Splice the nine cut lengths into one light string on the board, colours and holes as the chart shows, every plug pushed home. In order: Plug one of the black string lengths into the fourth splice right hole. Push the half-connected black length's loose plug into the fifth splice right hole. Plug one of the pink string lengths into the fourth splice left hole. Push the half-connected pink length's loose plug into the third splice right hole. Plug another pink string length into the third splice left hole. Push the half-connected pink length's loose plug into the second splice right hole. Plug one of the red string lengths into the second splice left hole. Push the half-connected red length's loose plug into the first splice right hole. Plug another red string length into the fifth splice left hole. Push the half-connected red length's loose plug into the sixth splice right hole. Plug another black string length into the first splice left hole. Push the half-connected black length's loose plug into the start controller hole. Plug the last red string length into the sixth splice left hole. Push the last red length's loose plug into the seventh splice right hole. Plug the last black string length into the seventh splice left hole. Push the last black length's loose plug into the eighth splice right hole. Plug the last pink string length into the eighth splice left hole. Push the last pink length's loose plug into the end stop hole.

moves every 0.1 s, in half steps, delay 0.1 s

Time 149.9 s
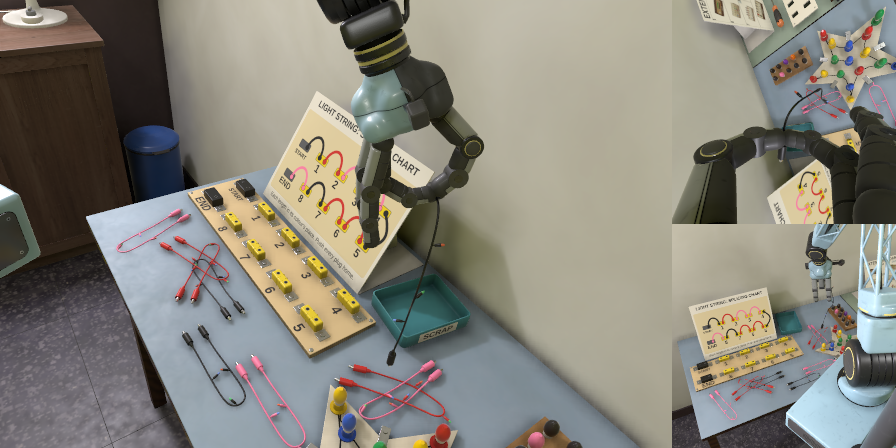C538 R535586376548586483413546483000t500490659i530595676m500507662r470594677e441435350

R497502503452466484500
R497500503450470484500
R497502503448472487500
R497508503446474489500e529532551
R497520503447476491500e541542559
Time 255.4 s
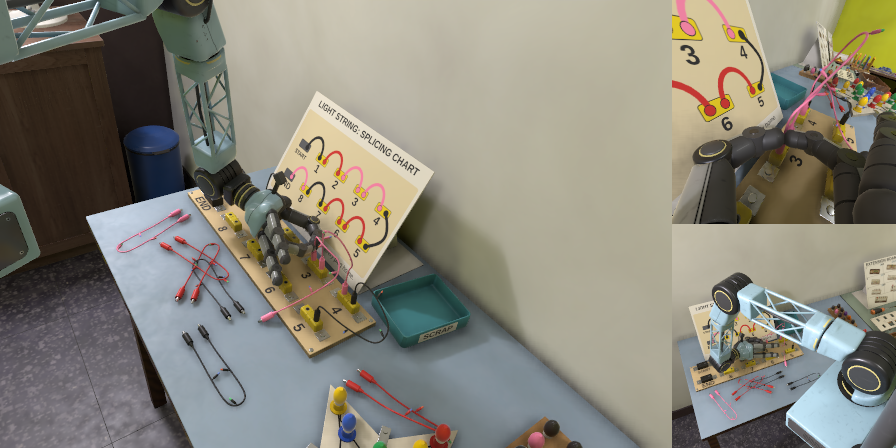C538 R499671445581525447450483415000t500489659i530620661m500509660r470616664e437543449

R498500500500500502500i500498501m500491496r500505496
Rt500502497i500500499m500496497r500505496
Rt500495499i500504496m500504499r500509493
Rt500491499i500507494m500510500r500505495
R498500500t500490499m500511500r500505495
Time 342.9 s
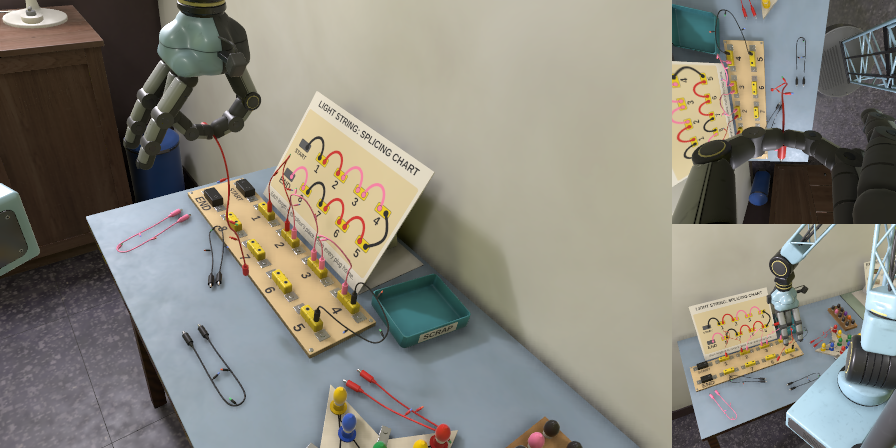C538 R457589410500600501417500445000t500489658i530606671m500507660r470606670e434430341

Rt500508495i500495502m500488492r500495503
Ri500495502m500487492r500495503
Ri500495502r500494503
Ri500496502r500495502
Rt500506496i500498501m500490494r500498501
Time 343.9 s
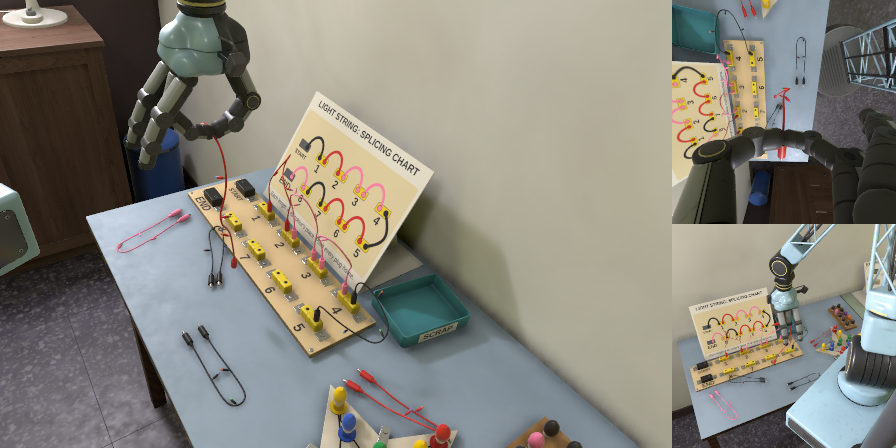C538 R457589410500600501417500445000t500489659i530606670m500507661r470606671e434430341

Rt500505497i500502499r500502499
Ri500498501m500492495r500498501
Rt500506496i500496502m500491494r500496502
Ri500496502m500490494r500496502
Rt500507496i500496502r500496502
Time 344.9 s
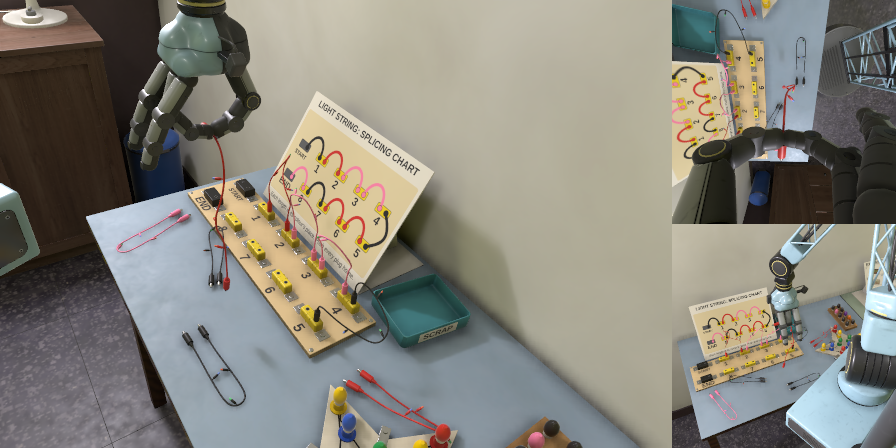C538 R457589410500600501417500445000t500489658i530600674m500507660r470601674e434430341

Ri500496502r500496502
Ri500497501r500497501
Ri500498501r500498501
hold
hold
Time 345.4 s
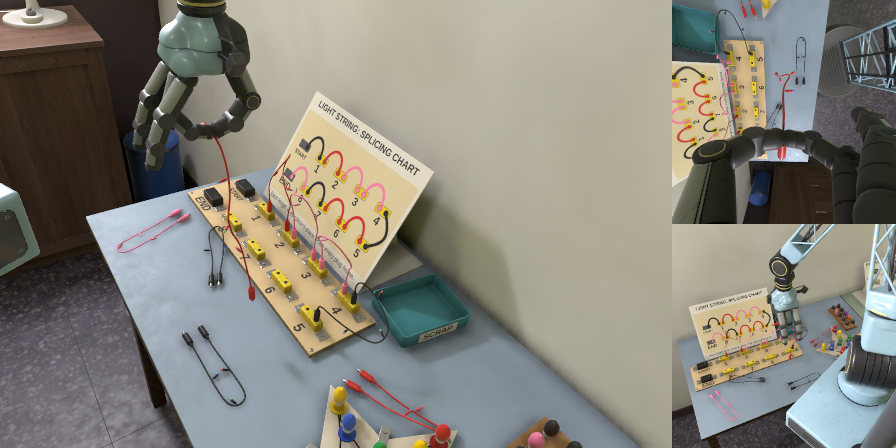C538 R457589410500600501417500445000t500489658i530595676m500507660r470595676e434430341

hold
hold
hold
hold
hold
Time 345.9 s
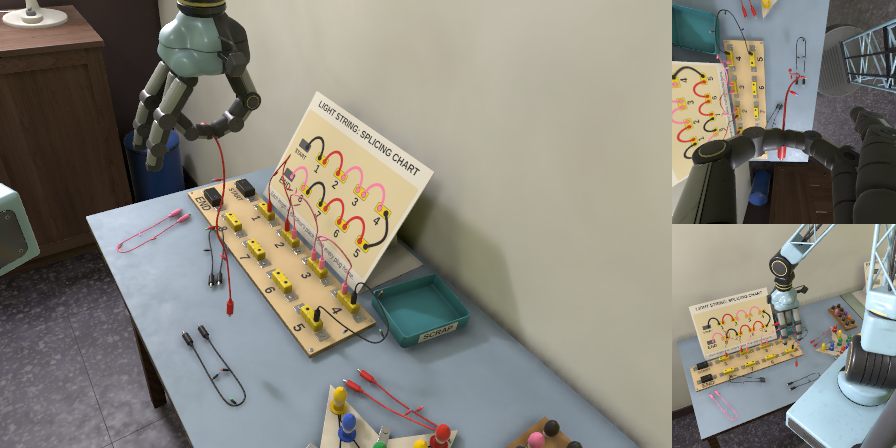C538 R457589410500600501417500445000t500489658i530595676m500507660r470595676e434430341

hold
hold
hold
hold
hold
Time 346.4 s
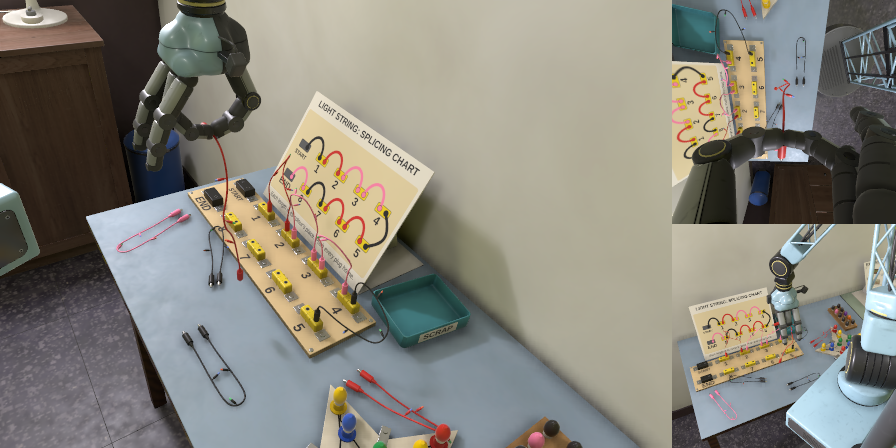C538 R457589410500600501417500445000t500489658i530595676m500507660r470595676e434430341

hold
hold
hold
hold
hold
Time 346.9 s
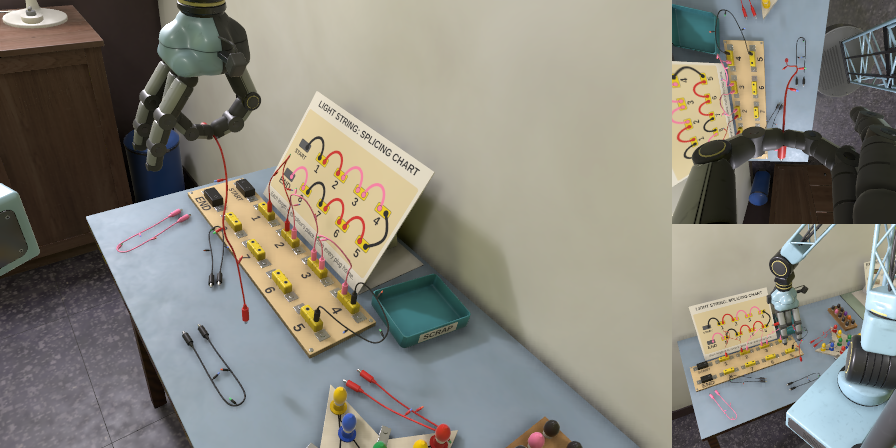C538 R457589410500600501417500445000t500489658i530595676m500507660r470595676e434430341

hold
hold
hold
hold
hold
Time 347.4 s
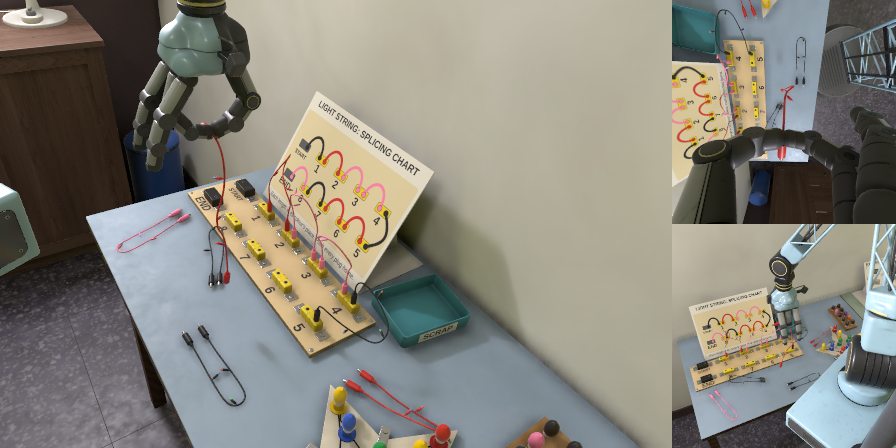C538 R457589410500600501417500445000t500489658i530595676m500507660r470595676e434430341

hold
hold
hold
hold
hold
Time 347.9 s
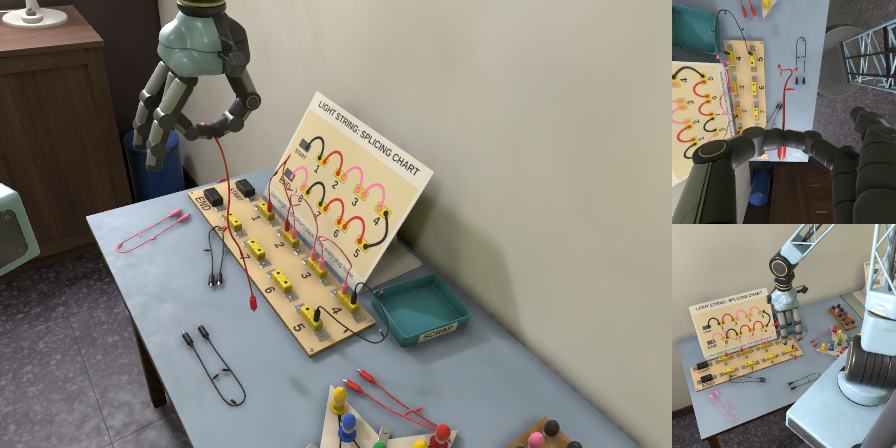C538 R457589410500600501417500445000t500489658i530595676m500507660r470595676e434430341

hold
hold
hold
hold
hold
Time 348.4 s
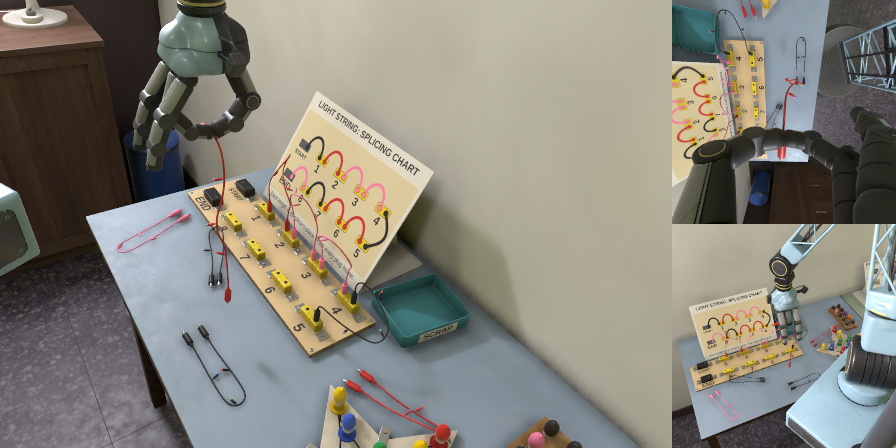C538 R457589410500600501417500445000t500489658i530595676m500507660r470595676e434430341

hold
hold
hold
hold
hold
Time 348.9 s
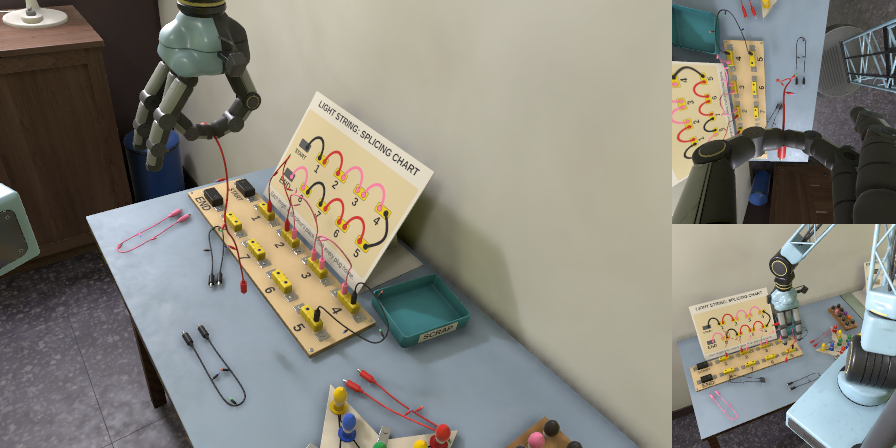C538 R457589410500600501417500445000t500489658i530595676m500507660r470595676e434430341

hold
Rt500509495
hold
hold
Rm500486492
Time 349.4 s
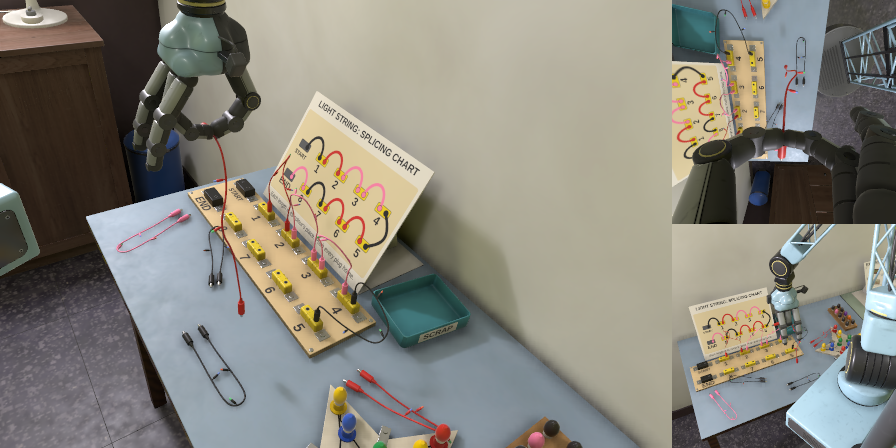C538 R457589410500600501417500445000t500489659i530595676m500507660r470595676e434430341

hold
hold
Rt500509494
hold
hold
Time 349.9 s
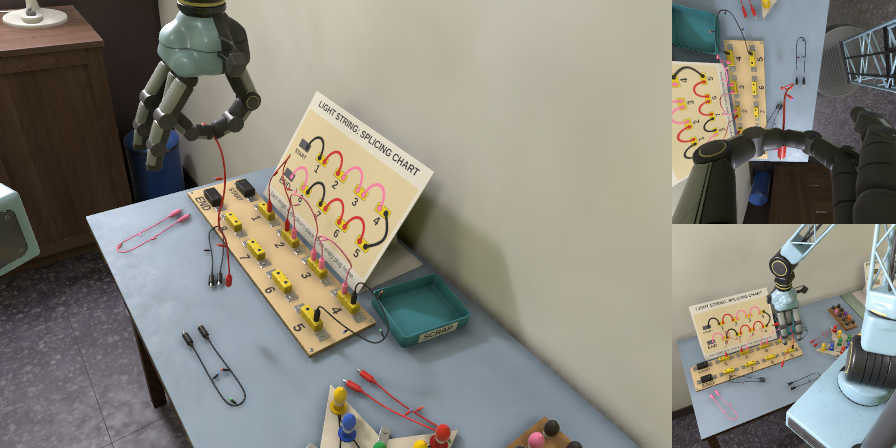C538 R457589410500600501417500445000t500489659i530595676m500507661r470595676e434430341

hold
hold
hold
hold
hold
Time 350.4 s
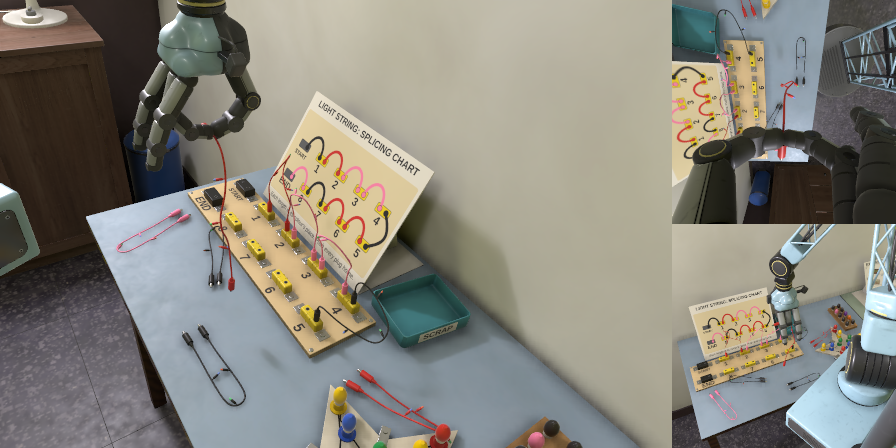C538 R457589410500600501417500445000t500489659i530595676m500507661r470595676e434430341

hold
hold
hold
hold
hold
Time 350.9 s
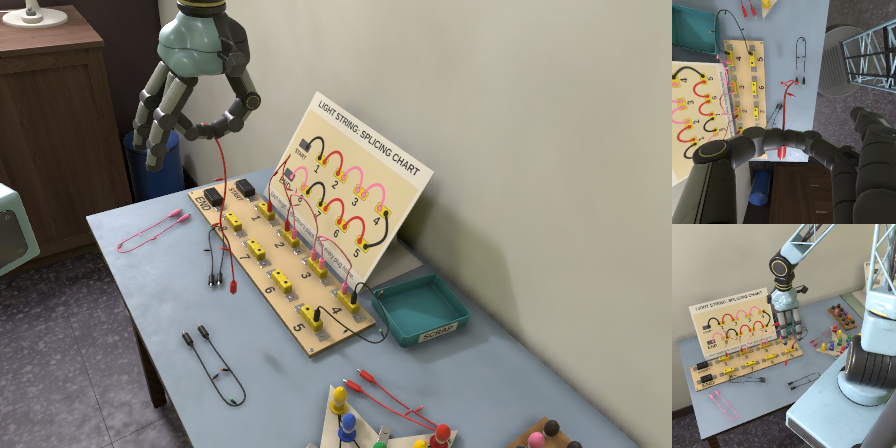C538 R457589410500600501417500445000t500489659i530595676m500507661r470595676e434430341

hold
hold
hold
hold
hold
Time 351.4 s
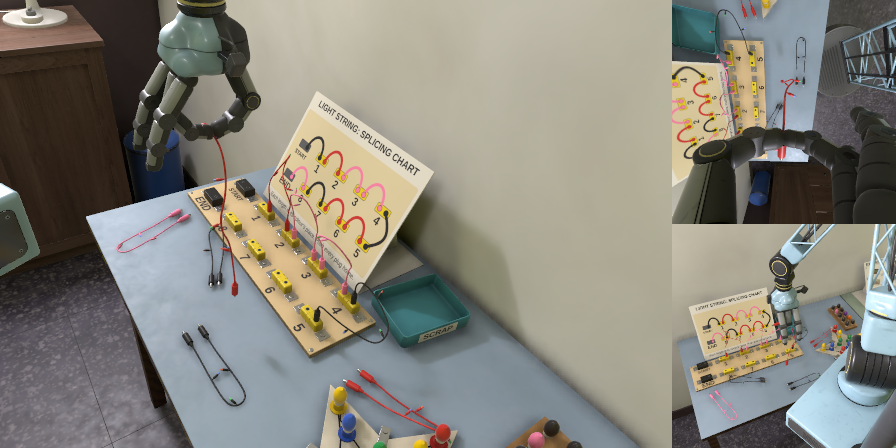C538 R457589410500600501417500445000t500489659i530595676m500507661r470595676e434430341

hold
hold
hold
hold
hold
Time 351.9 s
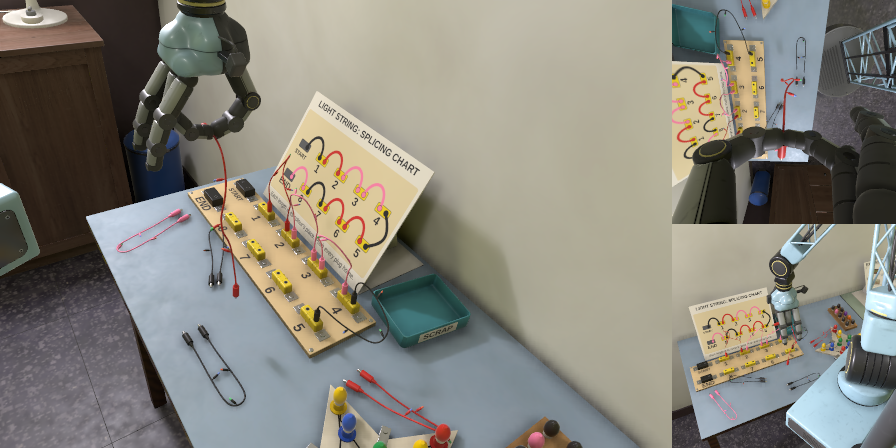C538 R457589410500600501417500445000t500489659i530595676m500507661r470595676e434430341

hold
hold
hold
hold
hold
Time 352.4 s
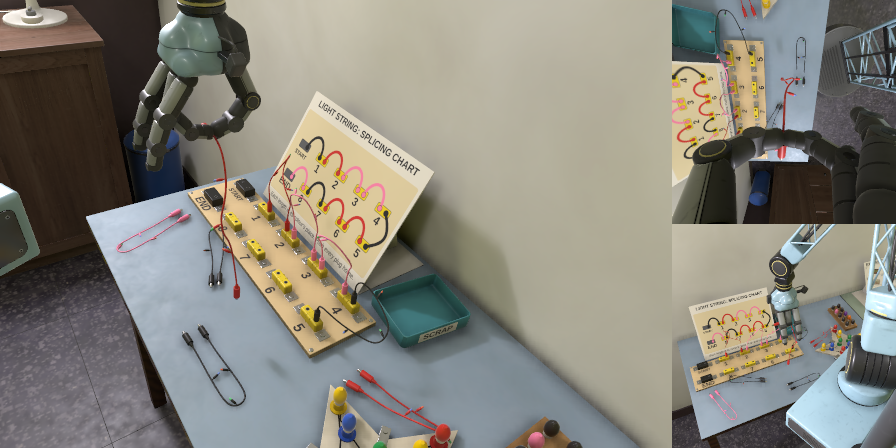C538 R457589410500600501417500445000t500489659i530595676m500507661r470595676e434430341

hold
hold
hold
hold
hold
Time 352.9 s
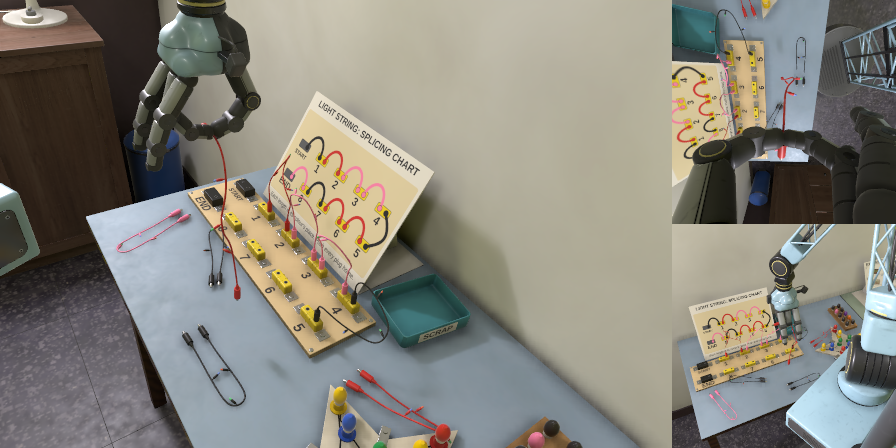C538 R457589410500600501417500445000t500489659i530595676m500507661r470595676e434430341

hold
R509484478492500491500
R517474453482498483500
R516476441474496475500t500510493m500485490e448482515
R520488440467494468500t500512492m500482488e467492528
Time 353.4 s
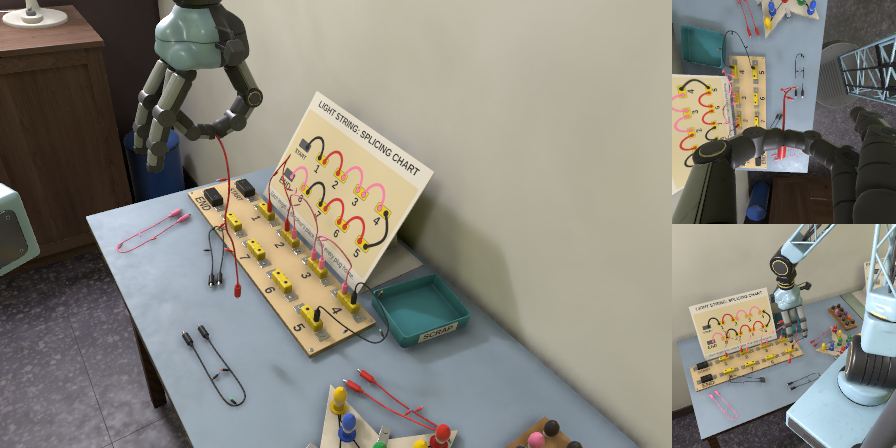C538 R460585402511599489418503443000t500489659i530595676m500507661r470595676e425427342

R521496444464494467500t500511493i500501500m500483489
R518500451464494467500t500509494i500504498m500486491r500503499
R516502452462496467500t500507496i500508496m500490494r500508496
R518506451460496466500t500504497i500511494m500494496r500512494
R519512455460494466500i500513493m500494497r500513492
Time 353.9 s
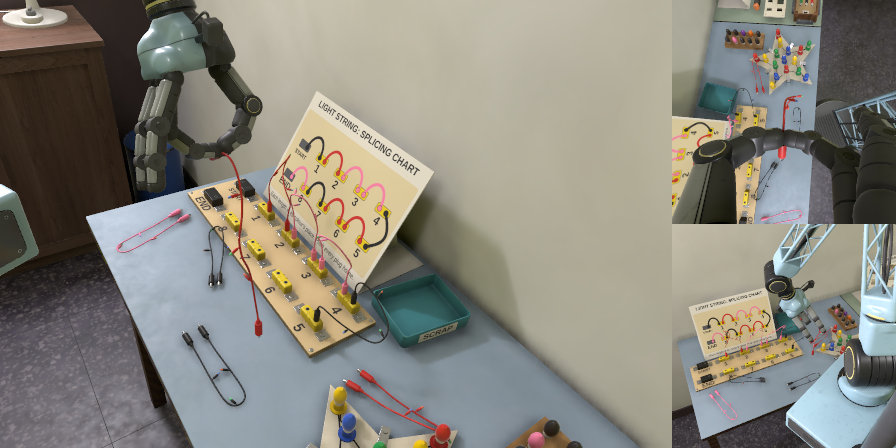C538 R465585388536586463422506438000t500489659i530600674m500507661r470600674e426428351

R513520465462496467500i500512493r500512493
R508526472467496470500i500509494r500509494
R509532478470496474500i500506496r500506496
R506536480471498478500i500504497e576584604
R503540487473498479500r500502498e568592606
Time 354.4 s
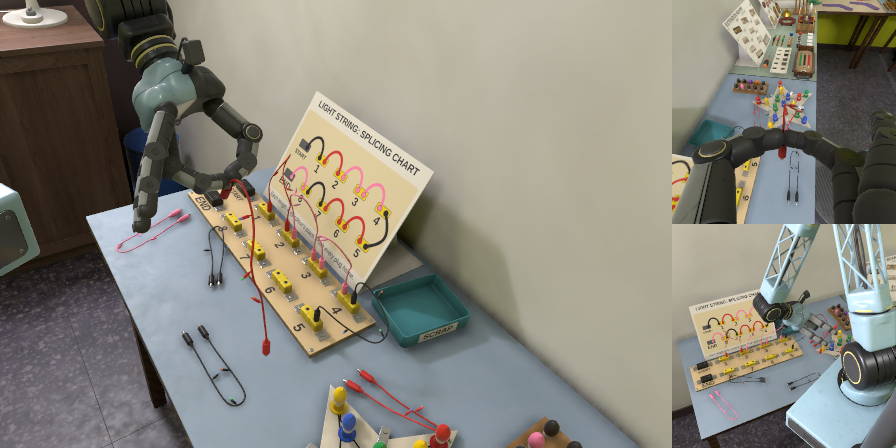C538 R469591379557559442426506433000t500489659i530615665m500507661r470615665e444442373

R502542491475498479500r500502499e553596605
R502542489475498479500e530594610
R502546489477498480500e505592618
R500552492478498482500e485592622
R501556494478498484500r500501499e471598621
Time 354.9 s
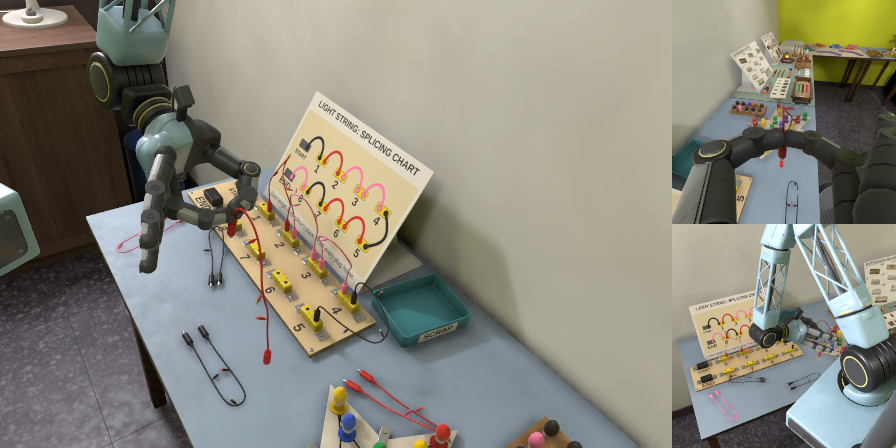C538 R470602376566534433428503431000t500489659i530616664m500507661r470617663e456466402

R503560495481498486500e476602605
R504568499485498489500
R506576507490496492500r500499500
R508580519495494495500
R508580529498494498500r500499501e508586537
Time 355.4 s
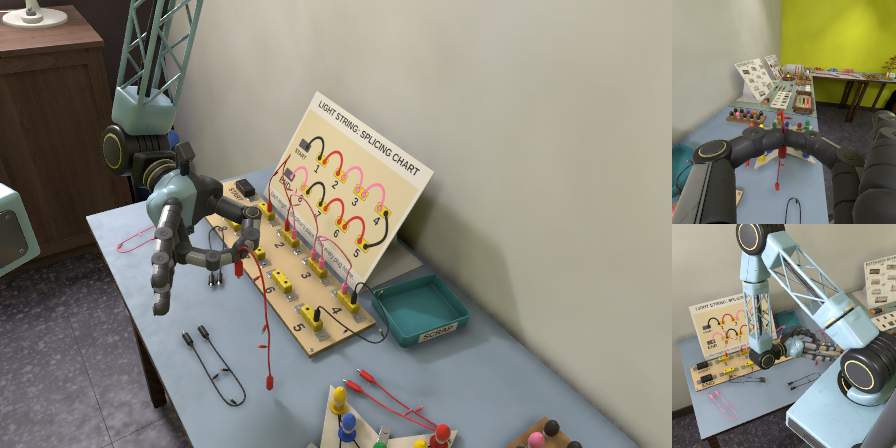C538 R472620376570516431430501429000t500489659i530616664m500507661r470617663e452494428

R512578536500492502500
R521574541502488502500
R530566545502486502500
R541558548501484504500e503546512
R554550552503480503500e504538507
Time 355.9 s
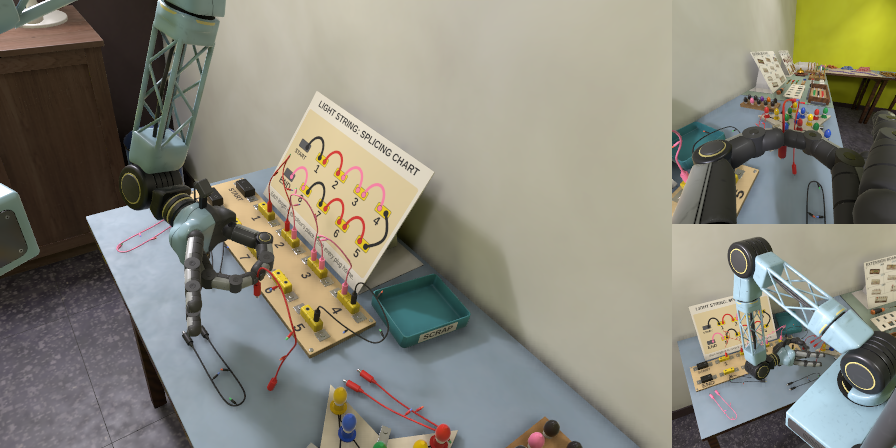C538 R478640387576515437436501423000t500489659i530616664m500507661r470617664e452515437

R562544552502478502500e500532508
R565542556502478502500e496530509
R563542554500478500500e498532509
R557542545500480500500e501538506
R544546534500484500500e501544506
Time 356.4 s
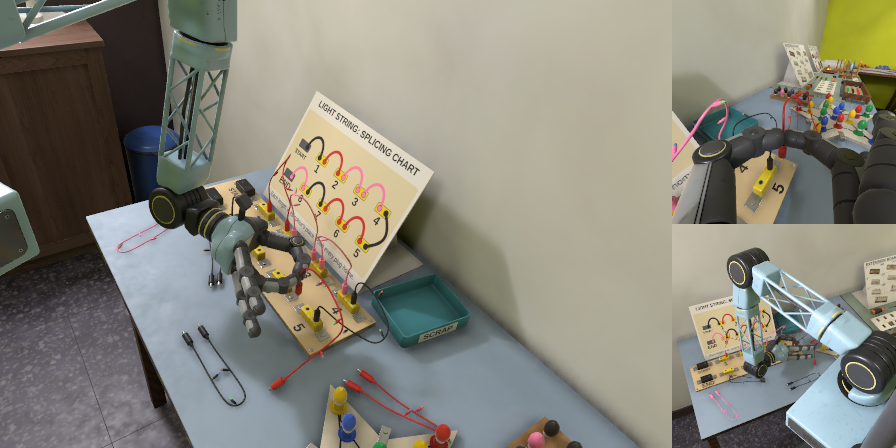C538 R495652402586516452451500413000t500489659i530616664m500507661r470617664e452526439

R527550523500490500500e501546506
R515544513500494500500e503542503
R507524505e500522502
hold
R500500500502498502500
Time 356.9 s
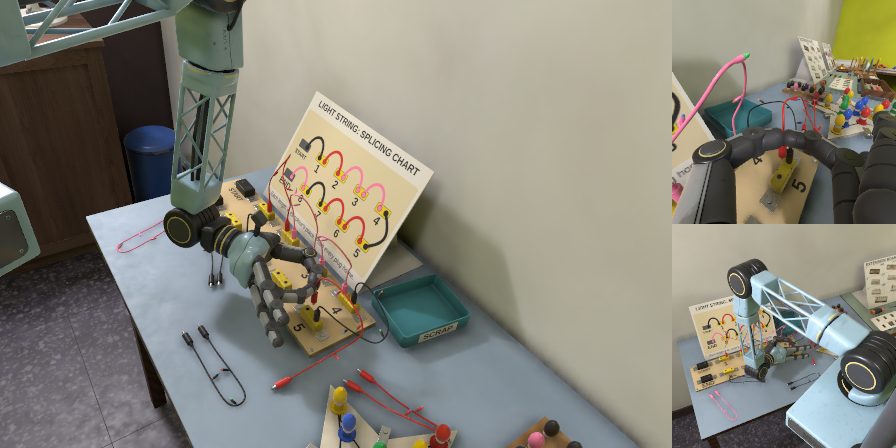C538 R500662406589515457456500410000t500489659i530616664m500507661r470617664e453537440

Ri500499501r500499501
Ri500498501
Ri500497502
Rr500501499
hold
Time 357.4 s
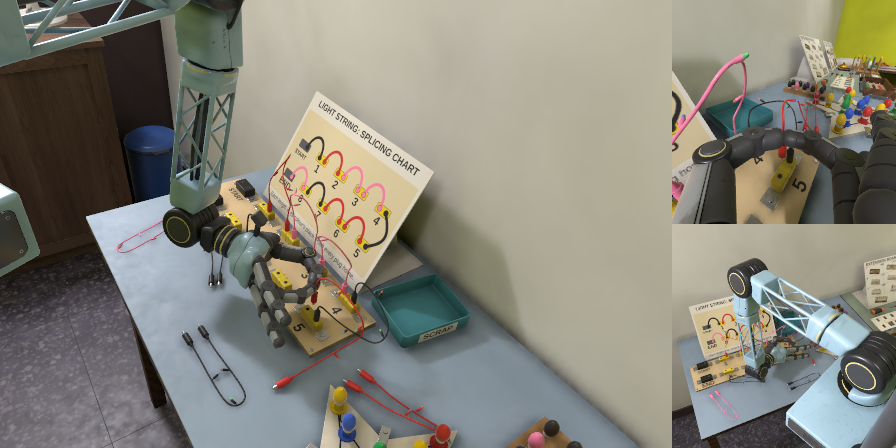C538 R500662406589516458457501410000t500489659i530614665m500507661r470616664e453536440

Rr500501499
Rr500499501
Rr500497502
Rr500498501
Rr500501499
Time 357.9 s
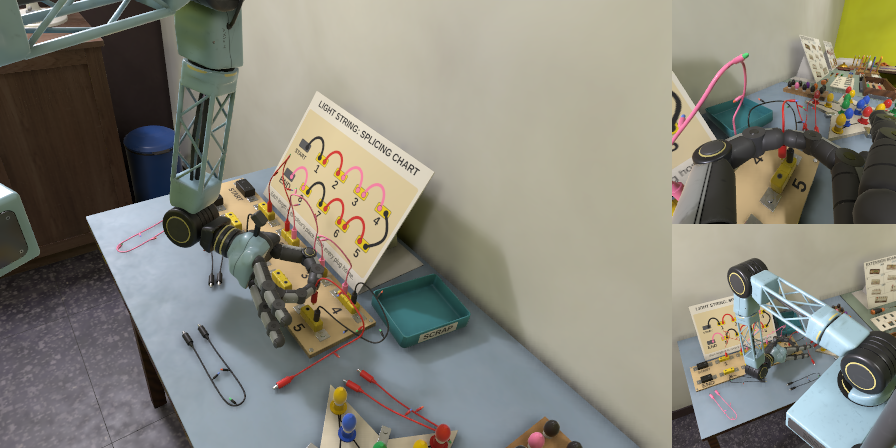C538 R500662406589516458457501410000t500489659i530614666m500507661r470615665e453536440

Rr500499501
hold
hold
Rr500500499
Rr500502498
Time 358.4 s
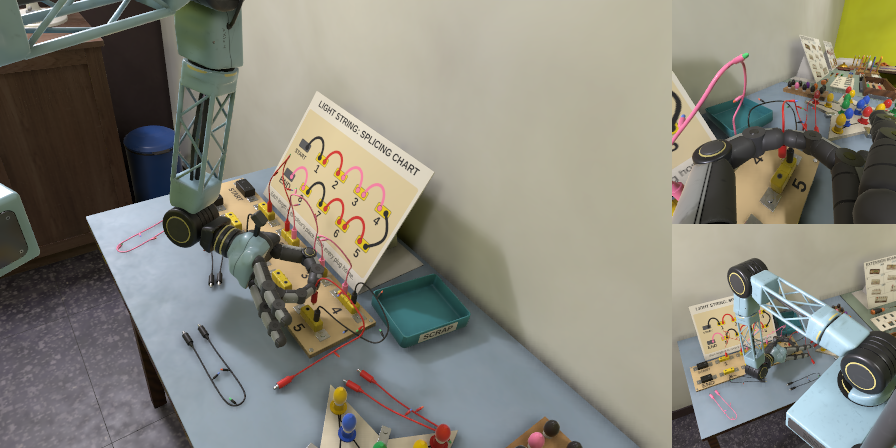C538 R500662406589516458457501410000t500489659i530614666m500507661r470614666e453536440

Rr500501499
Rr500499501
hold
hold
hold
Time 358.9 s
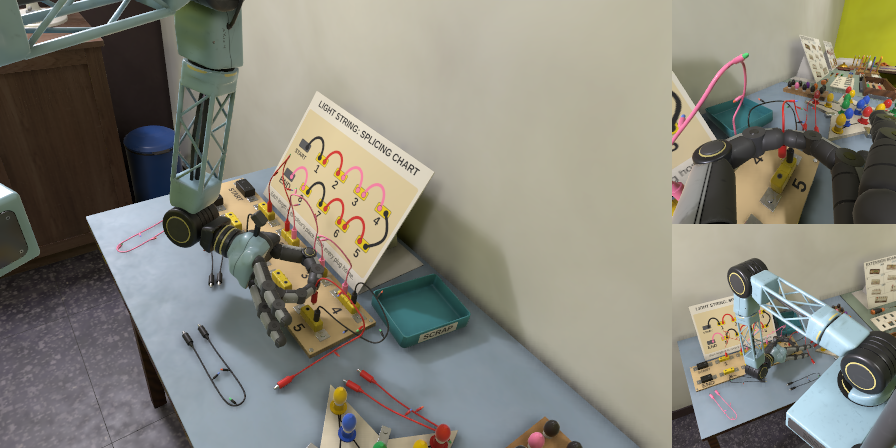C538 R500662406589516458457501410000t500489659i530614666m500507661r470613666e453536440

hold
hold
Ri500499501m500493496
Rt500505497i500497502m500492496r500498501
Ri500496503m500492495r500497502
